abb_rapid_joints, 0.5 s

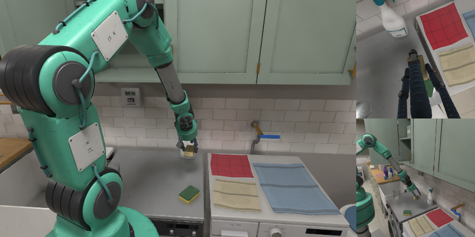R joints 33 -5 56 96 57 7 -97, 617 -348 202, 47 -18 -86, 9 -96 26, 59. Torso joints 242. Camera -417 -177 802, 92 -9 -38, -11 -99 -1
MoveAbsJ [33.2,-5.4,55.6,96.0,56.7,7.1,-97.1], vmax, fine, tool0;
g_MoveTo 59.5;
Set_torso [242.0];

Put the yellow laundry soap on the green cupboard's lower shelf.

MoveAbsJ [31.1,-7.3,34.7,115.0,42.4,11.6,-85.7], vmax, fine, tool0;
g_MoveTo 53.6;
